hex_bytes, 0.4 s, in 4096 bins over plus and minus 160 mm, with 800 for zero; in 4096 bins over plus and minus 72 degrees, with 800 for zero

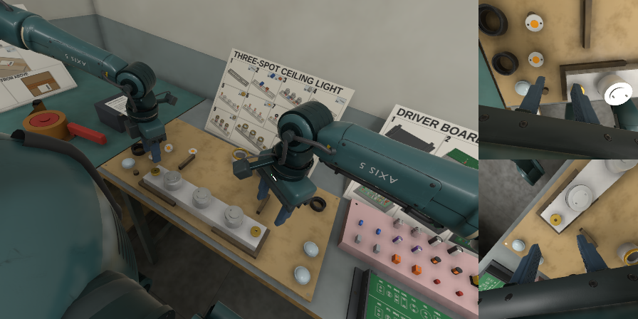R 117 382 258, 0 100 1, -48 -1 88, 57. L -185 440 446, 0 100 0, 66 0 -75, 42. Base. Camera 512, 9 70 71, 99 -13 0

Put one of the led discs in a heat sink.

57E7ED6097FD8022F97B18C661D8C97FA8006859EE800800800
